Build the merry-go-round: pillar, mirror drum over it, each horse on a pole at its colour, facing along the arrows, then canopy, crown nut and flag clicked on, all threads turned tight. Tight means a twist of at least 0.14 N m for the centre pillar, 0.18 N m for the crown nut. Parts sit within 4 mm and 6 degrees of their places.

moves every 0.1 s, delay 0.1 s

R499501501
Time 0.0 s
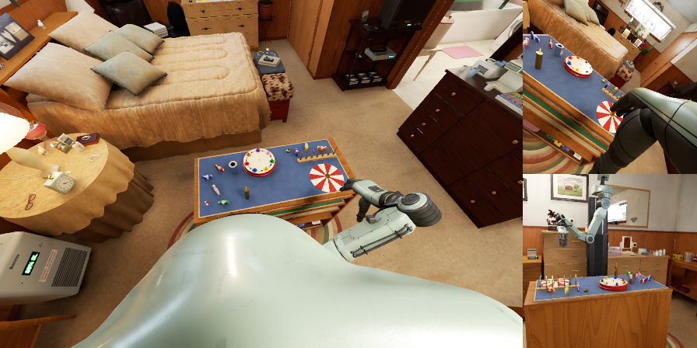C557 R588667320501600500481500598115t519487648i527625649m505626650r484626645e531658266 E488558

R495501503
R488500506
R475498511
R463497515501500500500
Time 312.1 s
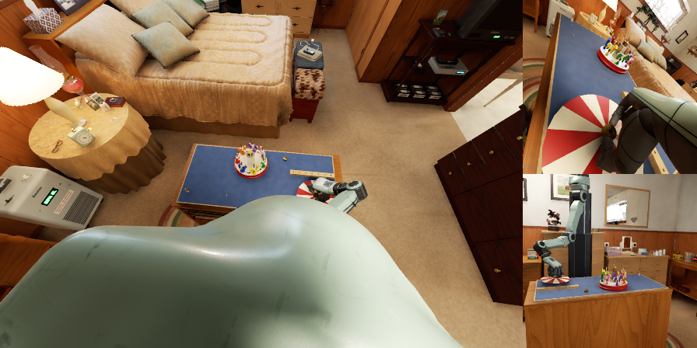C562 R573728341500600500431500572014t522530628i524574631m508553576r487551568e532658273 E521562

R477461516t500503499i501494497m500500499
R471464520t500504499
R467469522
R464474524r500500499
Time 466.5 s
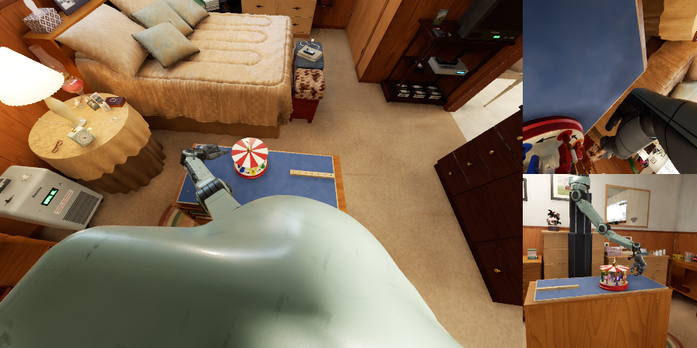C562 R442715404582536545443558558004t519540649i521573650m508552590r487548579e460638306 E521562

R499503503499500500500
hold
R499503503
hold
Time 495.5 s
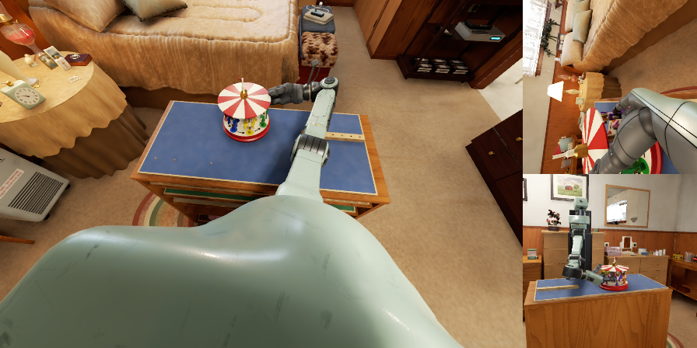C562 R500620408411485458458559569082t519487647i519625648m508553590r487548580e535614331 E521562

hold
hold
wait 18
R502503503
hold
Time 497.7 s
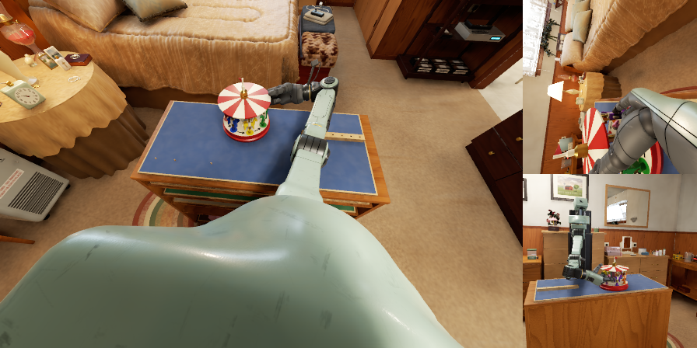C562 R500620408411485458458559569082t519487647i519625648m508553590r487548580e535614331 E521562

R501502503
hold
hold
hold
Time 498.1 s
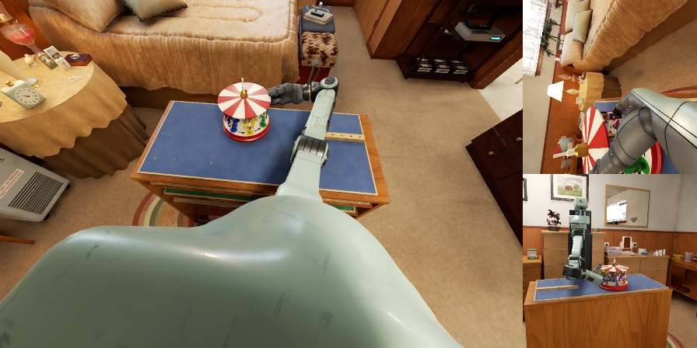C562 R500620407411485458458559569082t519487647i519625648m508553590r487548580e535615331 E521562

hold
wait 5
R501503503
hold
R502503504
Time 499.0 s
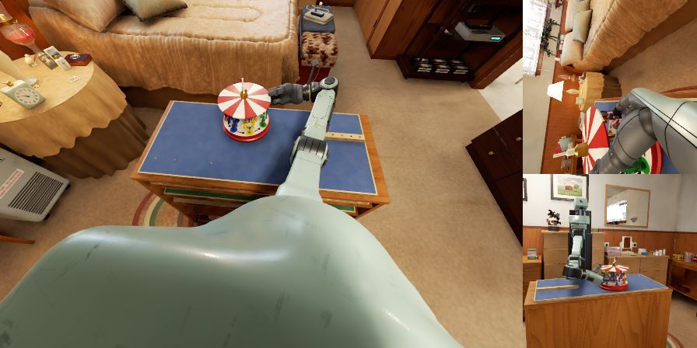C562 R500620407411485458458559569082t519487647i519625648m508553590r487548580e534615331 E521562

R502503505
R502502506
R502502508
R503503510
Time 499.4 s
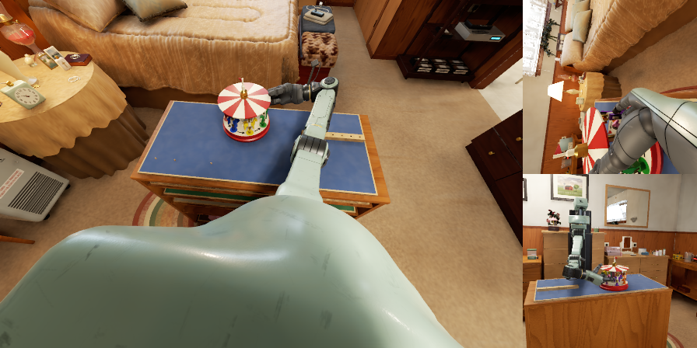C562 R500620408411485458458559569082t519487647i519625648m508553590r487548580e535614331 E521562

R503503511
R504503511
R510503508500501500500
R517504505501503500500
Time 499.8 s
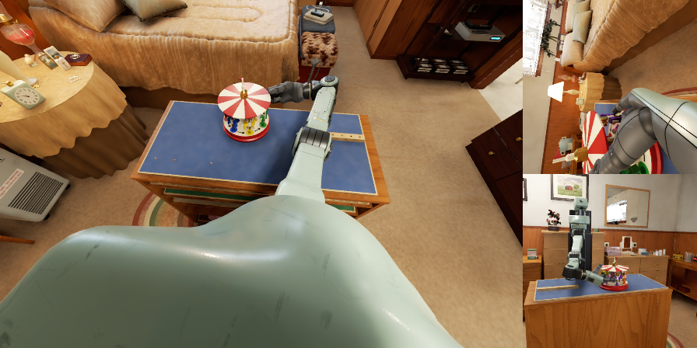C562 R501620410411485458458559569082t519487647i519625648m508553590r487548580e536609334 E521562

R524504504501504499500
R529504502502504499500
R533503500503504500500
R534503498504504500500
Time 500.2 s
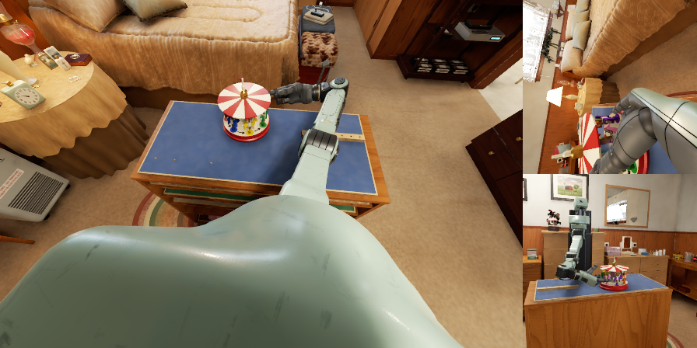C562 R511621409408487462462558573082t519487647i519625648m508553590r487548580e540609332 E521562

R533503497505503499500
R530503497505502499500
R525502498505501499500
R522502498504501500500
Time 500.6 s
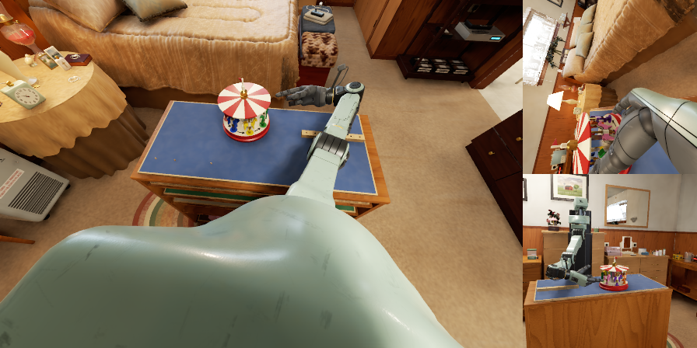C562 R524621406406491466466553578082t519487647i519625648m508553590r487548580e547609328 E521562

R520502499504501500500
R517502500
R510502502502500499500
hold
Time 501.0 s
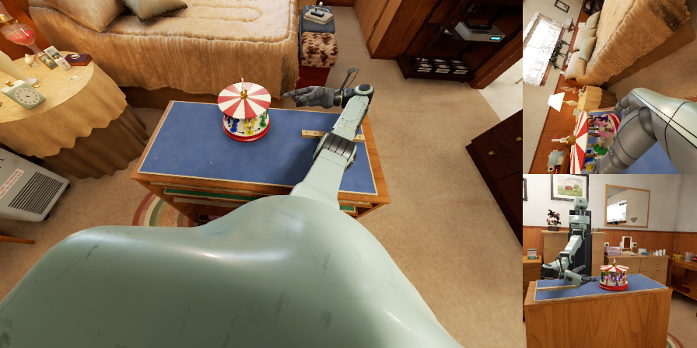C562 R531620404406493467468549581082t519487647i519625648m508553590r487548580e551608327 E521562

hold
hold
hold
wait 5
R501504507502499499500t500507501i500493501
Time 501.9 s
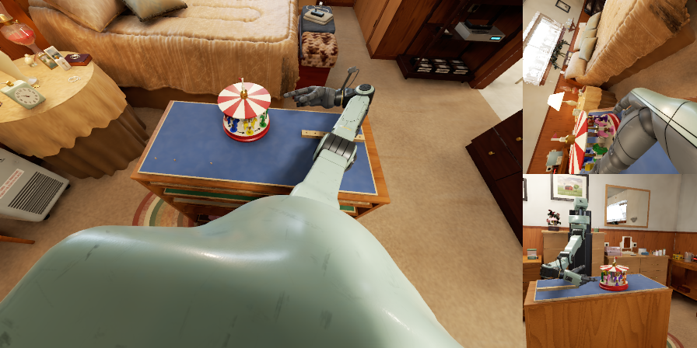C562 R531620404406494466468548581082t519487647i519625648m508553590r487548580e551608326 E521562

R499505510504498496500t500510501i500489501
R498505511506498495500t500512501i500488501
R497505511507498495500t500511500i500489500
R497505511507497495500t500511500i500490500
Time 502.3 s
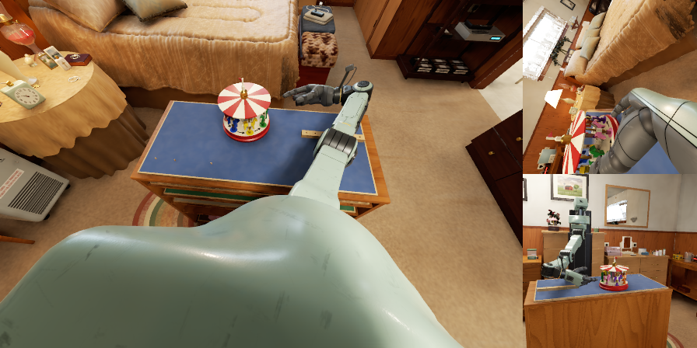C562 R529622405407502464468544584064t519499649i519612650m508553590r487548580e551605328 E521562

R496506512507497494500t500510500i500490500
R495506512507497494500t500511500i500490500
R494506512508497494500t500511500i500489500
R493506511509497494500t500510500i500489500
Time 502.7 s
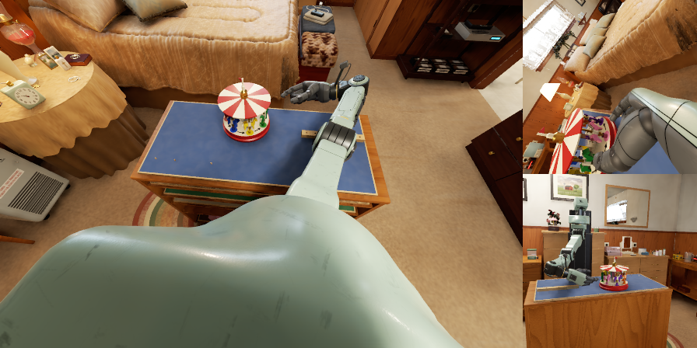C562 R526623408409514460468537587044t519512649i519598650m508553590r487548580e549602331 E521562

R492506511509497494500t500510500i500489500
R491506510509497494500t500509500i501489500
R490506509509497495500t500509500i501489501
R489506507509497495500t500509500i501489501
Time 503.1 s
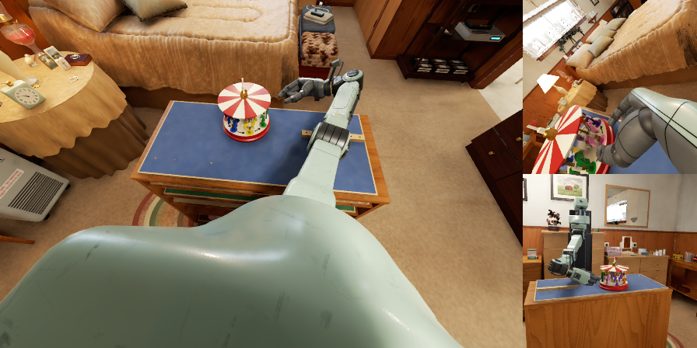C562 R522625410413528459467528590025t519525649i520584650m508553590r487548580e546603332 E521562

R489506506509497495500t500510500i501490500
R489506505508497496500t500510500i500495500
R489505504508497496500t500501499i500495499m500500499
R489505503508497496500t501507498i502490497m500500497r500500498
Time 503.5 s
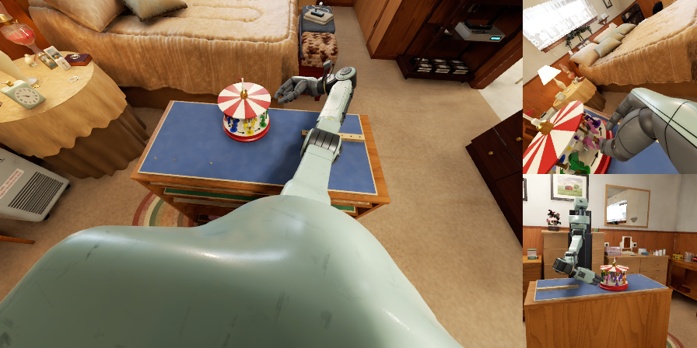C562 R516627411418540459464519591008t519536649i521574650m508553590r487548580e542608332 E521562

R490505503507497497500t500501500i500499500m499500500r500500501
R490505502507498497500t500502501m500500501r500500501
R491504502506498498500t500498501i500503501r500500501
R495504502503498499500t500507498i501493498m500500498r500500498
